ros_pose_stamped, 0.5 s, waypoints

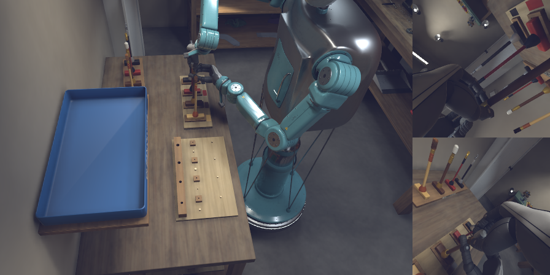R 439 -159 247, 0 0 -100, 26 -97 0, 9, tips 16 34 124, 24 58 125, 7 58 125. L 439 -179 204, 96 -26 0, 26 96 -11, 5, tips 12 -21 126, 20 -41 114, 5 -42 113. Base. Camera 538 928 1104, -10 -63 -77, -99 11 4
right_pose: {position: {x: 0.4387, y: -0.1592, z: 0.2468}, orientation: {x: 0.991, y: 0.131, z: 0.000, w: 0.001}}
right_gripper: {position: 0.0088}
right_thumb: {thumb_x: 0.0163, thumb_y: 0.0343, thumb_z: 0.1238}
right_index: {index_x: 0.0244, index_y: 0.0582, index_z: 0.1254}
right_middle: {middle_x: 0.0066, middle_y: 0.0581, middle_z: 0.1255}
left_pose: {position: {x: 0.4390, y: -0.1792, z: 0.2038}, orientation: {x: 0.055, y: 0.705, z: -0.133, w: 0.695}}
left_gripper: {position: 0.0055}
left_thumb: {thumb_x: 0.0125, thumb_y: -0.0206, thumb_z: 0.1257}
left_index: {index_x: 0.0200, index_y: -0.0405, index_z: 0.1137}
left_middle: {middle_x: 0.0050, middle_y: -0.0416, middle_z: 0.1133}
base: {forward: 0.0000, left: 0.0000, turn_left: 0.000}

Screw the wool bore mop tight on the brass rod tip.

right_pose: {position: {x: 0.4392, y: -0.1592, z: 0.2471}, orientation: {x: 0.991, y: 0.131, z: 0.000, w: 0.001}}
right_gripper: {position: 0.0127}
right_thumb: {thumb_x: 0.0162, thumb_y: 0.0321, thumb_z: 0.1239}
right_index: {index_x: 0.0247, index_y: 0.0604, index_z: 0.1252}
right_middle: {middle_x: 0.0063, middle_y: 0.0604, middle_z: 0.1254}
left_pose: {position: {x: 0.4380, y: -0.1792, z: 0.2038}, orientation: {x: 0.052, y: 0.707, z: -0.132, w: 0.693}}
left_gripper: {position: 0.0000}
left_thumb: {thumb_x: 0.0143, thumb_y: -0.0416, thumb_z: 0.1217}
left_index: {index_x: 0.0190, index_y: -0.0304, index_z: 0.1068}
left_middle: {middle_x: 0.0029, middle_y: -0.0331, middle_z: 0.1075}
base: {forward: -0.0001, left: -0.0001, turn_left: 0.000}
